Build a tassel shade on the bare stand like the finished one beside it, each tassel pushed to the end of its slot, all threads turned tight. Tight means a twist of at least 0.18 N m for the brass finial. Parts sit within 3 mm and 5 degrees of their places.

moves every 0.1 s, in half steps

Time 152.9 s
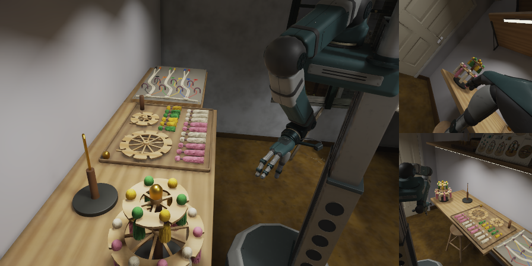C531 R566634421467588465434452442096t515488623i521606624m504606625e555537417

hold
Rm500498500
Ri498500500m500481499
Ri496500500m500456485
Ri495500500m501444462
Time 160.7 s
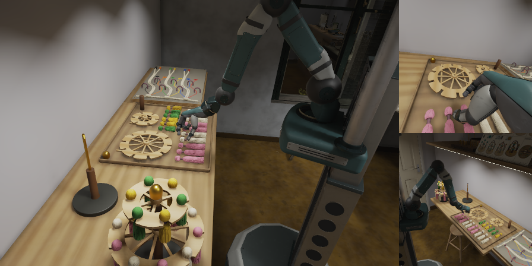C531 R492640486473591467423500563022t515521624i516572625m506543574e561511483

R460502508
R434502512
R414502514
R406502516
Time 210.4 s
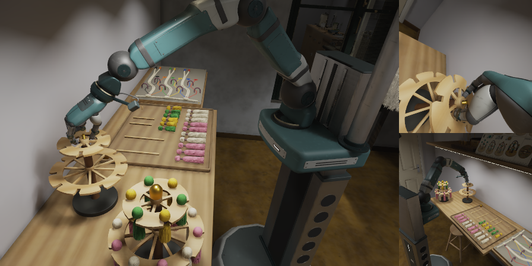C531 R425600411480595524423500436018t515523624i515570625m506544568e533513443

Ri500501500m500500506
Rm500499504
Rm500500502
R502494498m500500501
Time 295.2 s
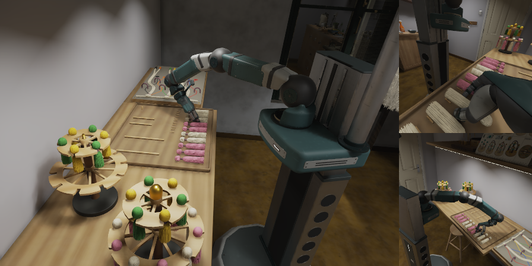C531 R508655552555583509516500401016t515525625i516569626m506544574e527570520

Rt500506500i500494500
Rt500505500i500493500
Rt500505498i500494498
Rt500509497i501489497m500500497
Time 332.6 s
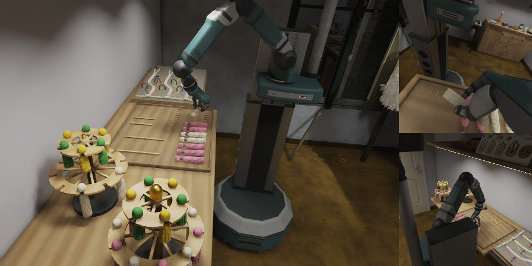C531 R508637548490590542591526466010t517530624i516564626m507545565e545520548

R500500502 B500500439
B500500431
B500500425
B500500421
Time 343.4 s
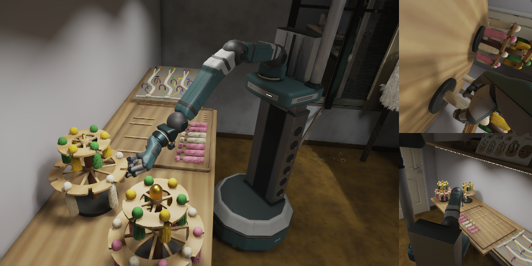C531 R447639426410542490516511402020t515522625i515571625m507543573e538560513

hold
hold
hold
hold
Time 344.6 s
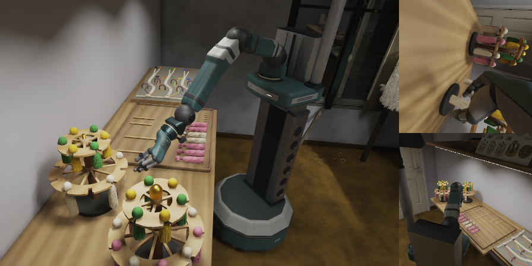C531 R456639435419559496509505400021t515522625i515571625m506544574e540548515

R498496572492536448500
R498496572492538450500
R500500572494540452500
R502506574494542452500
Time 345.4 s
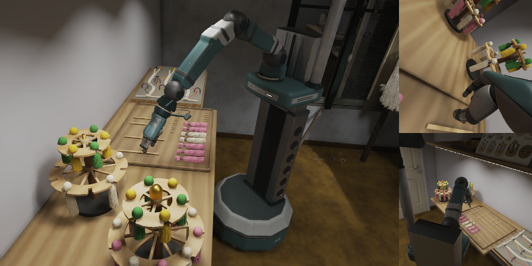C531 R461642465479596519452507412021t515522625i515571625m506544574e537536526

R516508568498548460500
R516508568498550462500
R518506566498552464500
R518504564500552466500
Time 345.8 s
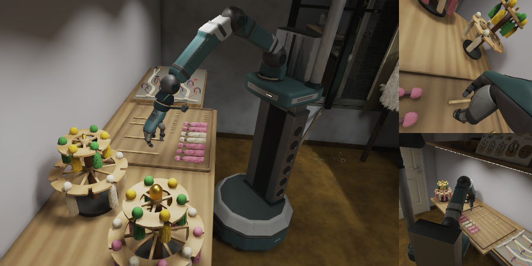C531 R466644479512597519427522435021t515522625i515571625m506544574e535533531

R520502564502552466500
R520502564504554466500
R522502562504554468500
R522500560506554470500
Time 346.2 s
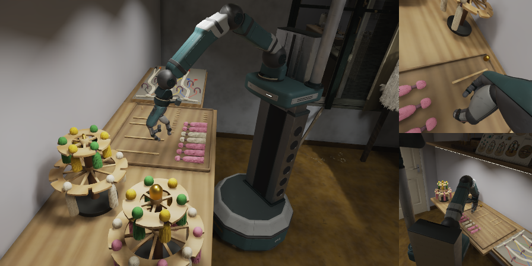C531 R472644491540591511415541466021t515522625i515571625m506544574e534531535

R522498560508554472500
R522498560508556472500
R524498558510556474500
R524496556512556474500
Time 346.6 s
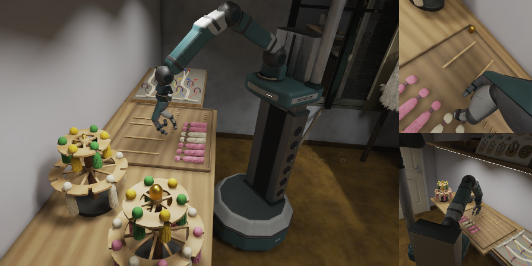C531 R478643503558581496419559503021t515522625i515571625m506544574e532529540

R524494554514556474500
R526496554516556476500
R526498554518554476500
R526498554518554478500
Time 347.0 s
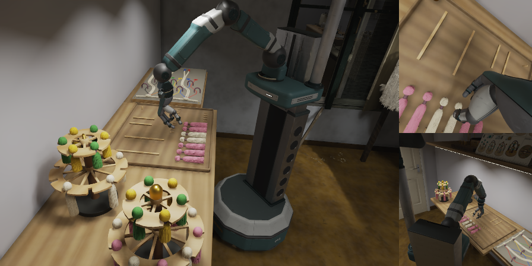C531 R483642514567572479439568540021t515522625i515571625m506544574e531529544

R526498552520554478500
R528496552522554478500
R528498550524554478500
R530500550526552478500
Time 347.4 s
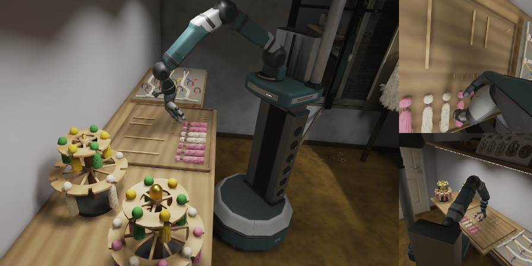C531 R488641525565566464471566569021t515522625i515571625m506544574e529528549

R530504550528552480500
R530504548530552480500
R530504548532550480500
R530508548534548480500
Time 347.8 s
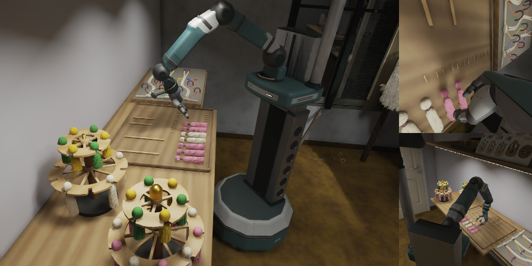C531 R494642535560567455509550586021t515522625i515571625m506544574e526530553

R532512548536548480500
R532514546536544480500
R526512538530536484500
R520510526522524488500
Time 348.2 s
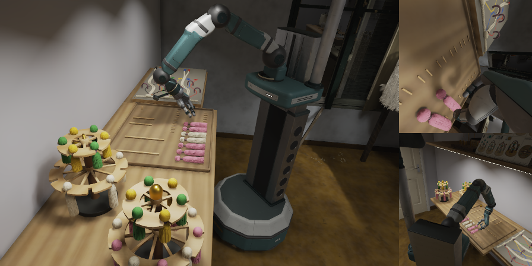C531 R500645544554570454540527588021t515522625i515571625m506544574e523534557

R512506512512512492500
R504502502
R500500498502500500500
hold
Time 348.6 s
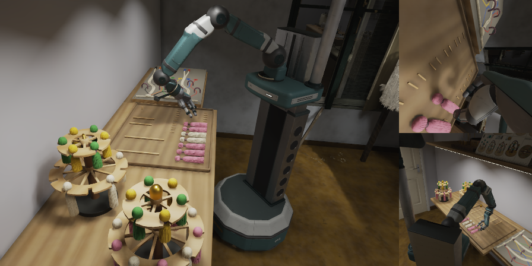C531 R501645545554571455543523587021t515522625i515571625m506544574e522535557

R500500500500500500500
R502502500
R506510494500498500500
R512518486500496500500
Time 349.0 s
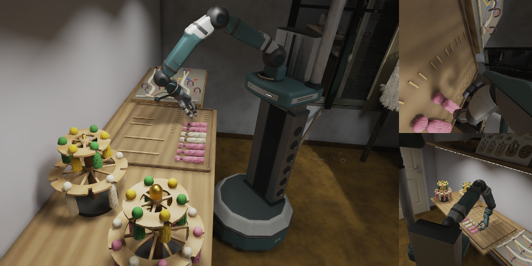C531 R502647544555571455542523588021t515522625i515571625m506544574e522535557

R518528480500494500500
R520534478500492500500
R520532482500494500500
R516526486500496502500
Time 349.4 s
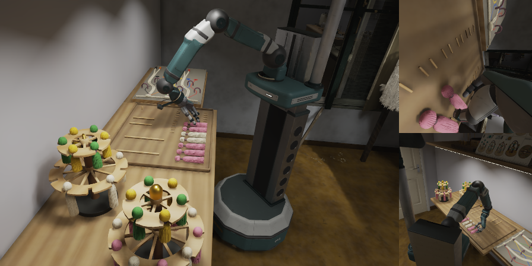C531 R506653540557571458538522590021t515522625i515571625m506544574e522538553

R512518492500496502500
R508512494
hold
hold
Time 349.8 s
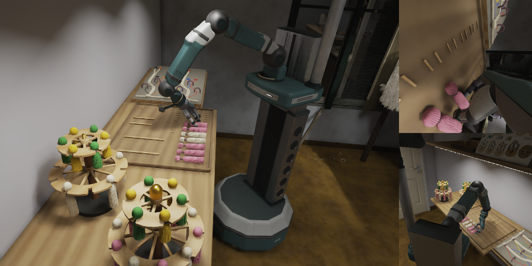C531 R507655539557571459537523590021t515522625i515571625m506544574e522539551

hold
Rt500506500i500495500
hold
Rt500506500
Rt500506500i500495500
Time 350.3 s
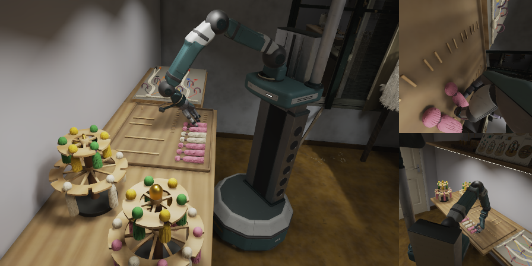C531 R507655539557571459537523590013t515528625i515567625m506544574e522539551

Rt500505500i500495500
Rt500501500i500499500
Rt501505498i501495498m500500499
Rt501511497i501490497m500500497
Rt501510497i501491497
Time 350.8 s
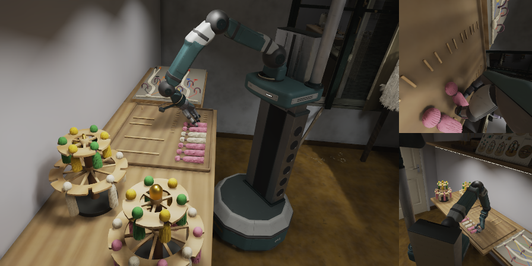C531 R507655539557571459537523590010t515530624i515565625m506544573e522539551

Rt501505499i501495499m500500497
Rm500500497
Rm500500497
Ri500495499m500500497
hold
Rm500500497
R500494500t501508498i501491498m500500497
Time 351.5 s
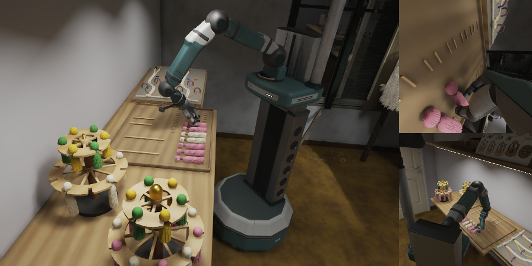C531 R507655539557571459537523590010t515530624i515566625m506544567e522539551

R500484500t501510497i501489497
R492466496498498502500t501511497i502489497m500501497
R480448486494494508500t501511497
R462440470486488518500i502489497
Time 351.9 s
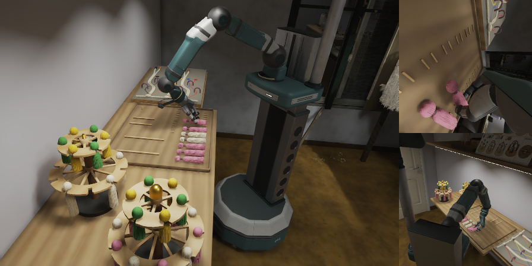C531 R505649538556571458535525590010t516531624i516565625m506545564e524534551

R444444454480482528500
R430456442476478534500
R422472434476476538500
R420486430476474538500t500512497i501488497
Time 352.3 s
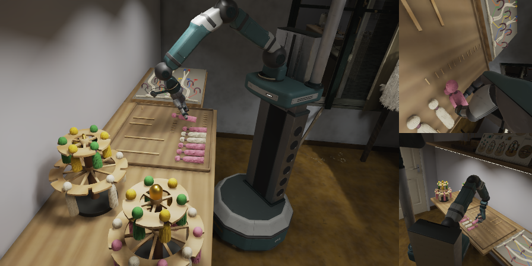C531 R491640527546576455513545588010t516531624i516565625m506545563e530527549

R420494428476474538500t501514496i502485496
R422498428476474538500t501517495i503483495
R424498426478474538500t501519493i503480493
R426498422478474538500t501521492i503478492
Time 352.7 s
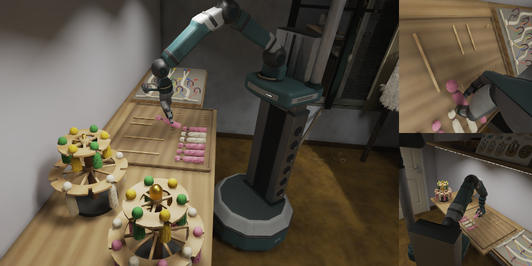C531 R475639511535579450483558580009t516531624i516565625m506545563e531528545

R428496420480474538500t502523492i504476491
R430494418480474540500
R432490416480474540500
R436488414482474540500
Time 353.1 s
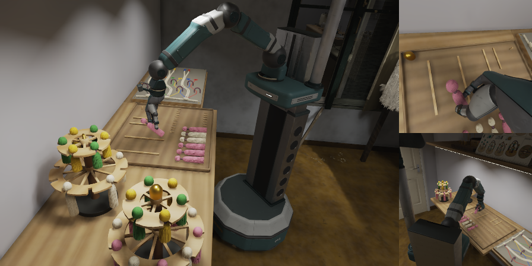C531 R460637494523580444453559565008t516532624i518565626m506545563e531531540

R440488412482474540500
R442486410482474540500
R446488408484474542500
R448492406484474542500
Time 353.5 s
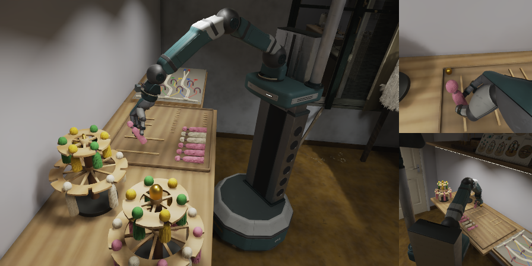C531 R448634475512578439426549547008t516532624i518565626m506545563e530536535

R452504404484476544500
R456516404484476544500
R462526402484478542500
R470526412488482532500
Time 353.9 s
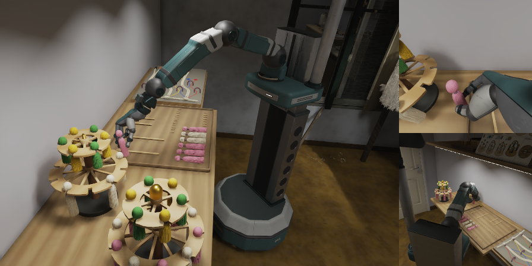C531 R438636455501573432408528528008t516532624i518565626m506545563e529548528

R478520430492490518500
R486510456494496508500
R494504480t503522492
hold
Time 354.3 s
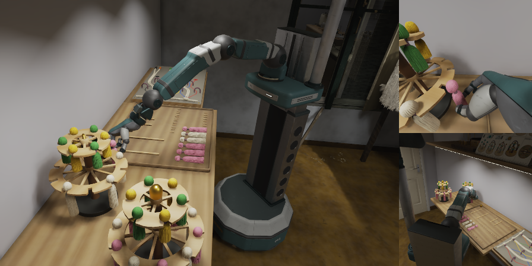C531 R435638444499571429405521522008t516532624i518565626m506545563e528559524

hold
hold
R498502494502502494500
R498502488504502488500
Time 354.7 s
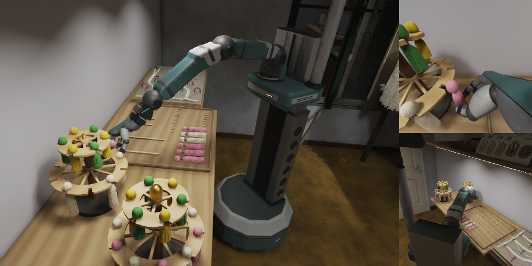C531 R435638444499571429405522523008t516532624i518565626m506545563e528560524

R496502480504502488500t504522492
R494502478502500494500
R492502476
R494500476500498500500
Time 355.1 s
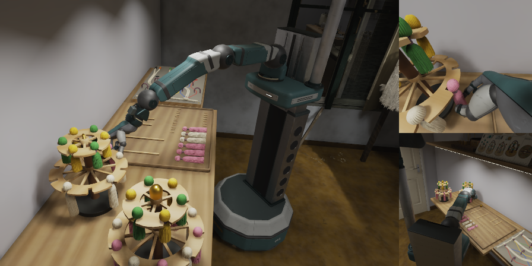C531 R434638439503572431407527524008t517532624i518565626m506545563e527569522

R504500480498500498500
R514500484498502494500
R522498486496506492500
R526500486494506492500
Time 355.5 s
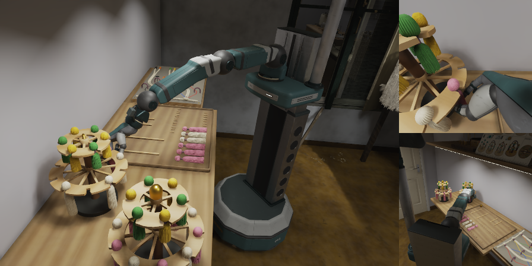C531 R436638436504571430408530525008t518532624i518565626m506545563e528572521

R528500484492508492500
R528502484492508490500
R528502482492508490500
R526502480492508492500
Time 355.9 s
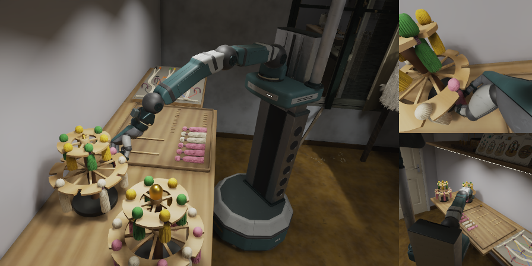C531 R442639432504567426412537528008t518532624i518565626m506545563e530567519

R524500478490508494500
R522502476490508494500
R522502474488508494500
R520502474488508496500
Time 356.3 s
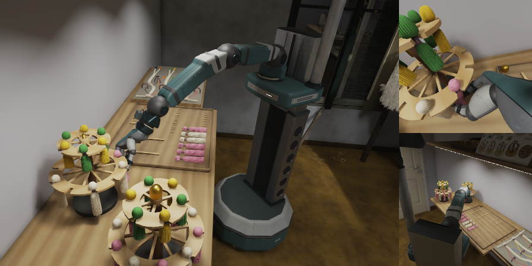C531 R446639427502561421415543531008t518532624i518565626m506545563e532565517

R516502480490506498500
R510502486
R506500490496500500500
R504500494498500500500
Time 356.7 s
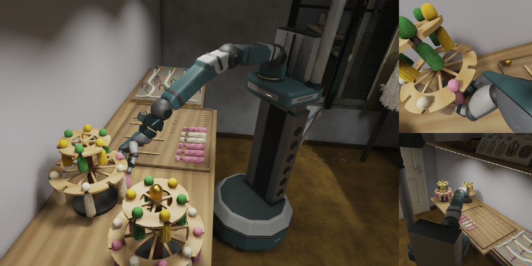C531 R448639424500557418416545531008t518532624i518565626m506545563e534565516

R502500498
hold
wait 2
R502500498
hold
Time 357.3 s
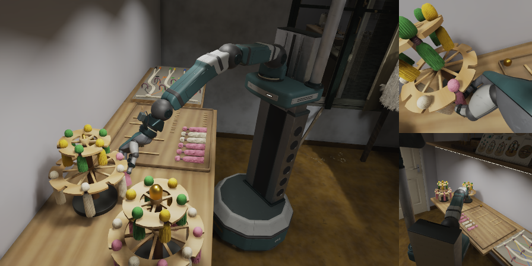C531 R448639424500557418416545531008t518532624i518565626m506545563e534565516

R502502498
R502502498
hold
hold
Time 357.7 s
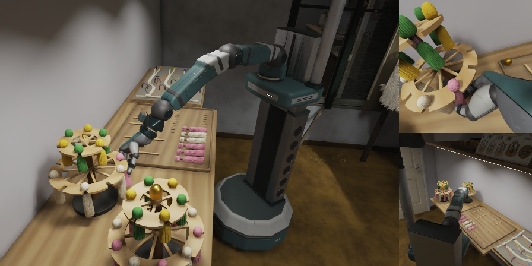C531 R449639423500556417416545531008t518532624i518564626m506545563e534565516

Rt502511497i500487496
Rt499500500i500499500
Rt500498500i500502500
Rt500497500i501504500
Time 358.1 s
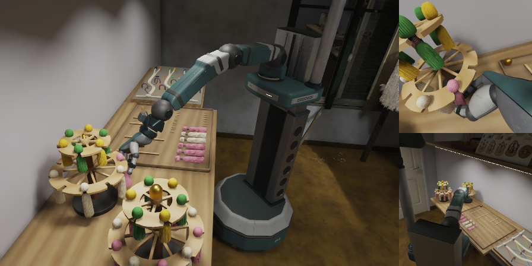C531 R449639423500557417416545530011t517529625i518566626m506545563e534565516

Rt500493500i500507500m500499503
Rt498492500i498507500m500499506
Rt498495500i497503500m500498507
Rm500499507
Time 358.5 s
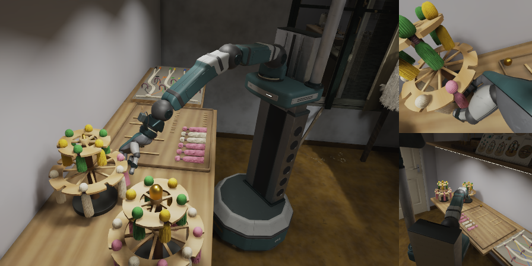C531 R449639423501557418416545530021t516522625i517573626m506544568e534565516

Rm500500505
Ri499499500
Rm500501502
hold
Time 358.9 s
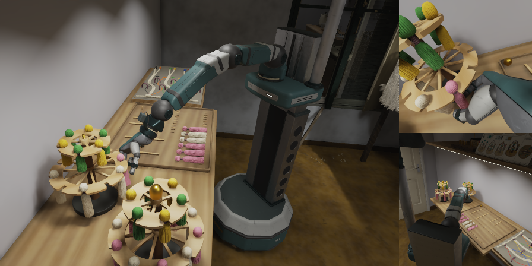C531 R449639423501557418416545530021t516522625i515572626m506544573e534565516

Rm500500501
hold
hold
hold
R500498502
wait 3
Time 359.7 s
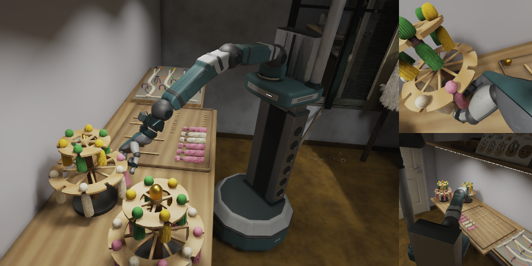C531 R449639423501557418416545531021t516522625i515572626m506544574e534564516

R500500512500502500500
R500500528500504498500
R502502552504508494500
R510510572508510486500
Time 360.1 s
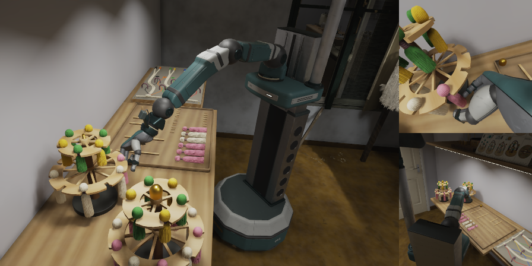C531 R449639429499557418418547533021t516522625i515572626m506543574e533559518

R522518584516516470500
R536522586522522456500
R544520588528526450500
R550514592530528448500
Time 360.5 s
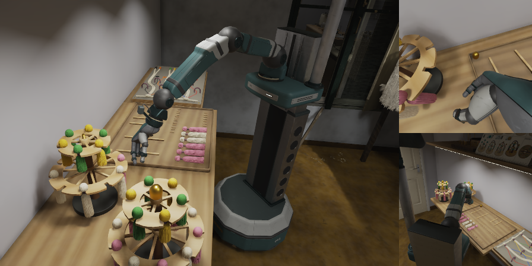C531 R456643447504567426438560551021t516522625i515572626m506543574e533549522

R556506594532528448500
R562500594534530450500
R564496592536528450500
R566496592536528452500
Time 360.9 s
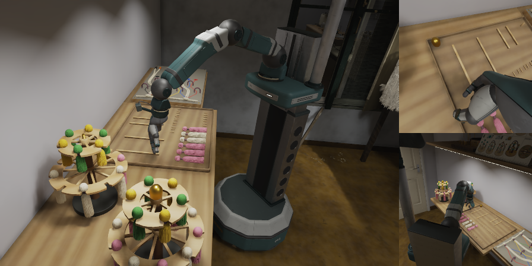C531 R468644466516579441473561574021t516522625i515572626m506543574e533544525

R568496590538528454500
R570496590540528456500
R570496586542528456500
R572498584544528456500
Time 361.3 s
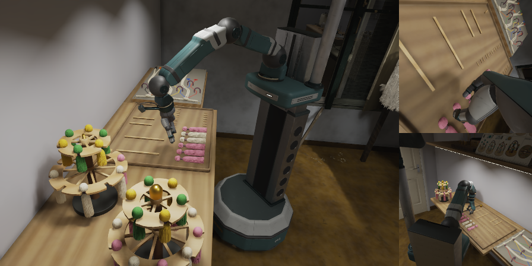C531 R483644486531585458507542590021t516522625i515572626m506543574e531543528

R570502582544526458500
R566502578544524460500
R554504562538518466500
R540502542530514474500
